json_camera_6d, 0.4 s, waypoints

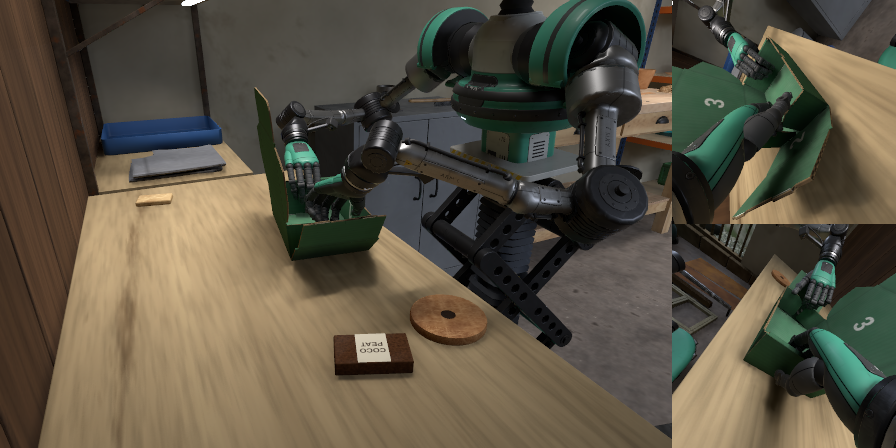R -59 -64 1056, 7 98 21, 26 18 -95, 20, tips 16 38 122, 21 72 125, 4 73 124, -13 73 121, -27 75 109. L -4 24 805, -28 91 31, 30 39 -87, 0, tips 64 -96 80, 23 -72 101, 5 -75 107, -12 -70 101, -31 -62 87. Base. Camera 1241, -1 -92 -40
{"right": {"position": [-0.059, -0.064, 1.056], "rotation": [0.963, -0.120, 0.240, 0.259, 0.182, -0.948], "gripper": 0.020, "thumb": [0.016, 0.038, 0.122], "index": [0.021, 0.072, 0.125], "middle": [0.004, 0.073, 0.124], "ring": [-0.013, 0.073, 0.121], "little": [-0.027, 0.075, 0.109]}, "left": {"position": [-0.004, 0.024, 0.805], "rotation": [0.912, 0.157, 0.379, 0.295, 0.389, -0.873], "gripper": 0.000, "thumb": [0.064, -0.096, 0.080], "index": [0.023, -0.072, 0.101], "middle": [0.005, -0.075, 0.107], "ring": [-0.012, -0.070, 0.101], "little": [-0.031, -0.062, 0.087]}, "base": [0.000, 0.000, 0.000]}

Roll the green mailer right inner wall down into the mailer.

{"right": {"position": [-0.058, -0.064, 1.055], "rotation": [0.963, -0.119, 0.241, 0.261, 0.196, -0.945], "gripper": 0.005, "thumb": [0.018, 0.055, 0.116], "index": [0.020, 0.060, 0.122], "middle": [0.004, 0.068, 0.124], "ring": [-0.013, 0.070, 0.121], "little": [-0.027, 0.074, 0.109]}, "left": {"position": [-0.004, 0.025, 0.805], "rotation": [0.912, 0.158, 0.378, 0.295, 0.387, -0.874], "gripper": 0.000, "thumb": [0.064, -0.096, 0.080], "index": [0.023, -0.073, 0.102], "middle": [0.005, -0.075, 0.107], "ring": [-0.012, -0.070, 0.101], "little": [-0.031, -0.062, 0.086]}, "base": [0.000, 0.000, -0.001]}
